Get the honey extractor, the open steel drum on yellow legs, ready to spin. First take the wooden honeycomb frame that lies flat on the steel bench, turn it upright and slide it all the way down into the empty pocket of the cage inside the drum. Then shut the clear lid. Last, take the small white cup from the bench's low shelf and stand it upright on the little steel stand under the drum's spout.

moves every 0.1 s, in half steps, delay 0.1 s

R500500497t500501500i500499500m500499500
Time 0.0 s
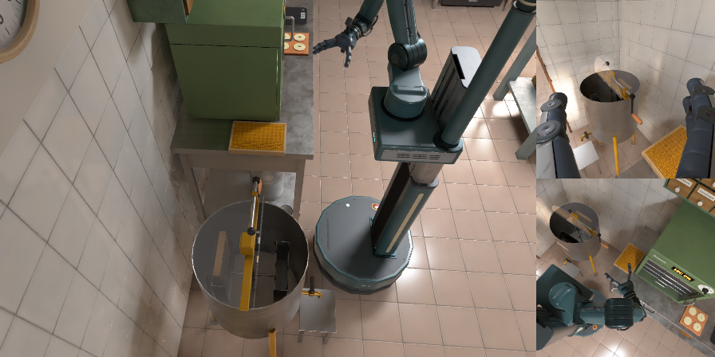C554 R558705528441507420419496559106t500437622i510562623m490562623e604650551

R485494498501502499500t500505500i500495500m500495500
R462486496503508495500
R435478493508514491500t500503500i500499500m500499500
R414474491509518489500t500508502i500495501m500495501
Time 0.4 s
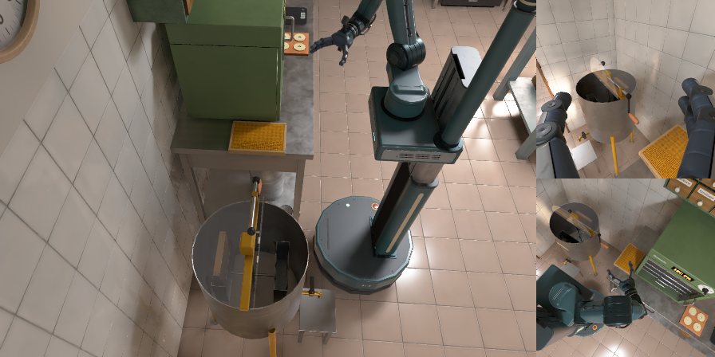C554 R553704528438510422422497562102t500441623i510558624m490558624e603649549

R403476487509520486500t500501500i500501500m500501500
R399480485511524485500t500506501i500494501m500494501
R399488483512526484500t500512502i500489502m500489502
R402496477511528482500t500501500i500499500m500499500
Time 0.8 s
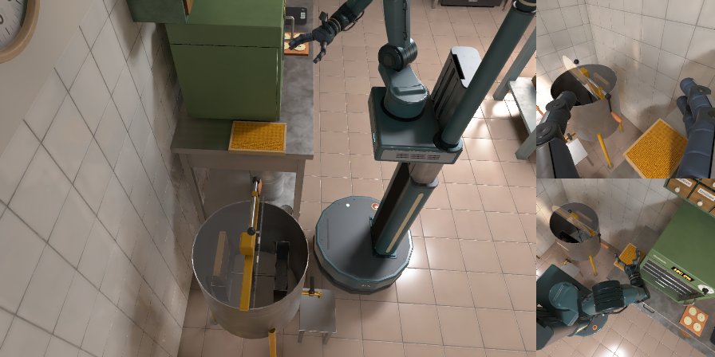C554 R532699525429522433432499573094t500446624i510555624m490555624e599644537

R407506473512530481500t500494498i500504498m500504498
R414516472512530481500
R422528473511530479500i500504499m500504499
R428536476511528479500
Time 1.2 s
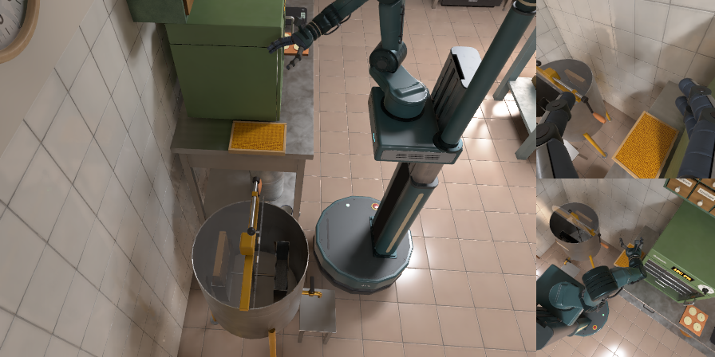C554 R512702520421538452448501585098t500443623i510556623m490556623e594642527

R433544479511528479500
R440550484511528479500
R447558491511528479500
R452562497511528479500
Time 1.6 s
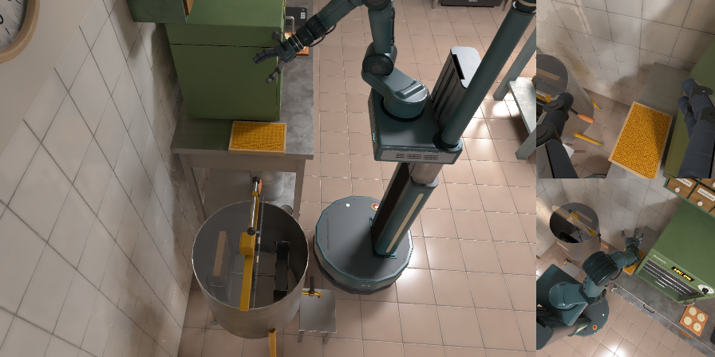C554 R497712517420553471467501594100t500442622i510557623m490557623e584642521

R459568505510528478500
R464574513510528478500e427522487
R467576524510526478500
R473576532508524479500
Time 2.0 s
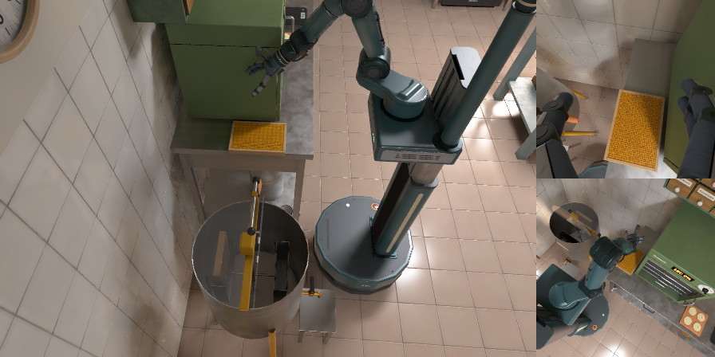C554 R488727519426567491486499599100t500442622i510557623m490557623e569645517

R478564533508520482500
R484548527507516486500
R493526519505510493500
R499508508
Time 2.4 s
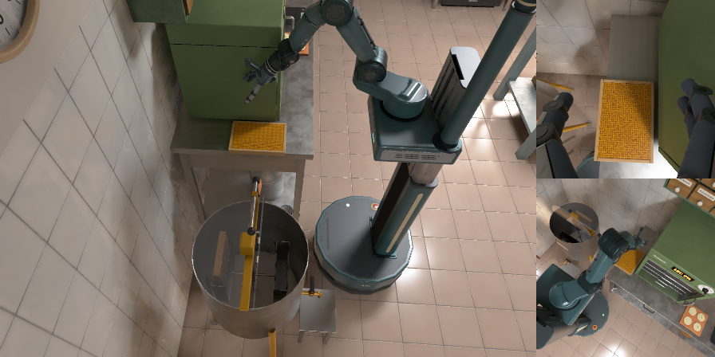C554 R483740525435576503499495600100t500442622i510557623m490557623e555651516

hold
hold
hold
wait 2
R503498500
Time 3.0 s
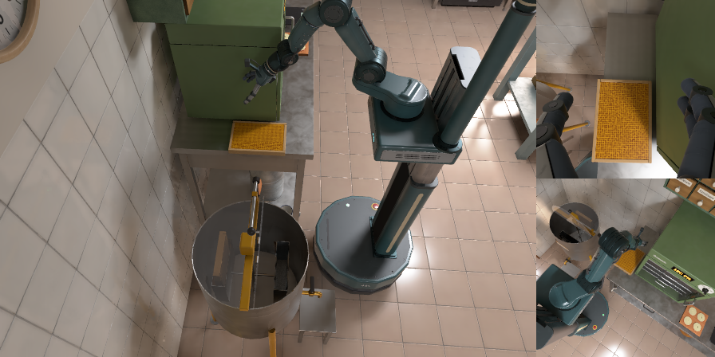C554 R483741526435576505500494600100t500442622i510557623m490557623e554652515

hold
R504498502
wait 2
R501500499
R501508499e496510496
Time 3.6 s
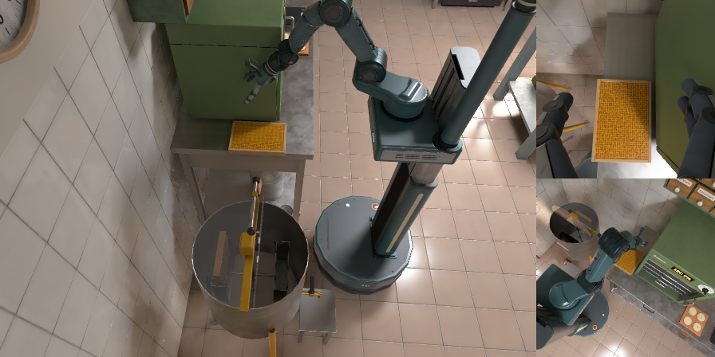C554 R483741526435576505500494600100t500442622i510557623m490557623e554652515

R503522500e496524496
R503538500e497538497
R503548500e494546500
R503550500e493548501
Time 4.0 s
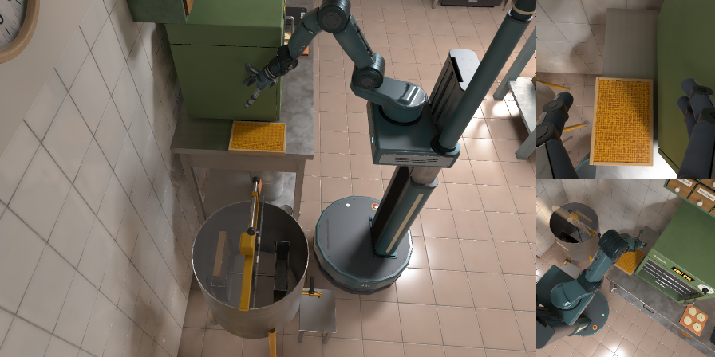C554 R483747526435576505500494600100t500442622i510557623m490557623e553656515

R503544500e497544500
R503544500e497544500
R503540500e500542500
R503538500e500542500
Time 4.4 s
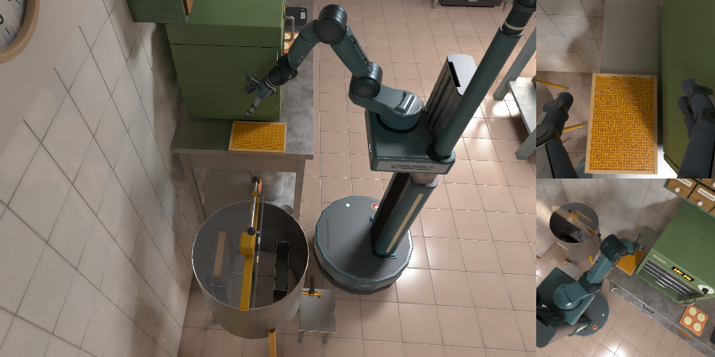C554 R483758526435576505500494600100t500442622i510557623m490557623e552666515

R503538500e500542500
R501536499e503540500
R501524499e508532501
R503508500e507516499
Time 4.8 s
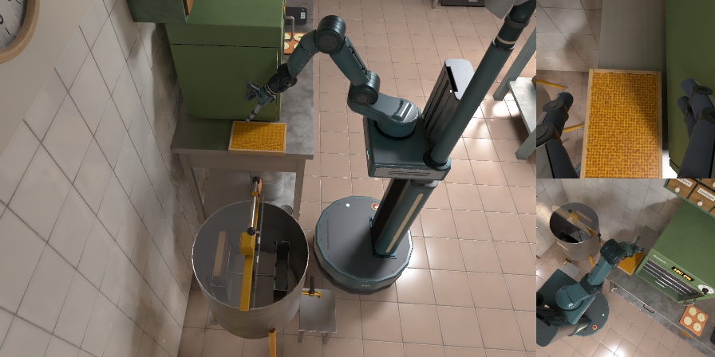C554 R483766526435576504500494600100t500442622i510557623m490557623e553675515

hold
hold
hold
hold
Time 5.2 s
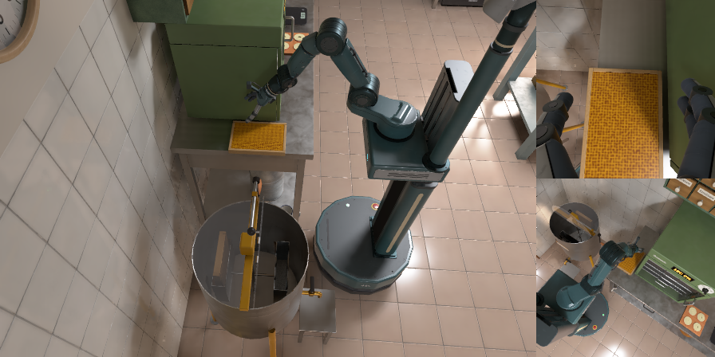C554 R483766526435576505500494600100t500442622i510557623m490557623e554677515

R486520502
R466544504e446536497
R449562503e431554497
R440574502
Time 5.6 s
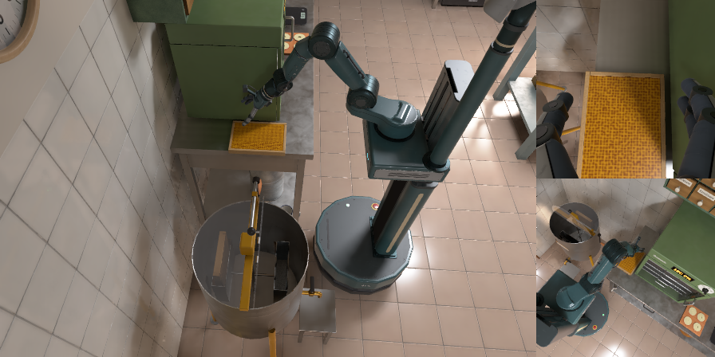C554 R478773527435576504500494600100t500442622i510557623m490557623e548681515

R437578505
R436578506
R439576506
R443574505
